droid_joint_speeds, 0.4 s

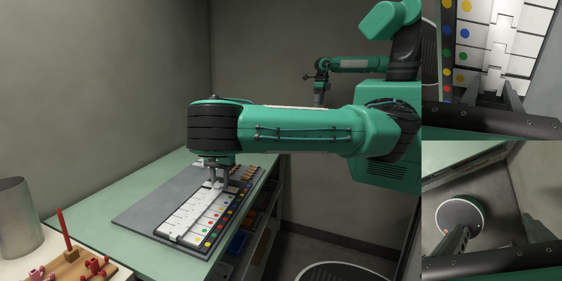R joints 24 111 -7 126 -64 92 -149, 361 -451 267, 0 0 -100, 0 -100 0, 110. L joints 103 53 -115 113 -89 74 -21, 526 268 53, 0 0 -100, 98 18 0, 41. Torso joints 555. Base. Camera 84 869 465, 59 -75 -30, -79 -61 -4

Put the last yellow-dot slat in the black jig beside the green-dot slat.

[0.00, 0.00, 0.00, 0.00, 0.00, 0.00, 0.00, 0.00, -0.04, -0.01, -0.01, -0.01, -0.03, -0.03, 0.01, 0.72, 0.000, 0.000, 0.000, 0.000]
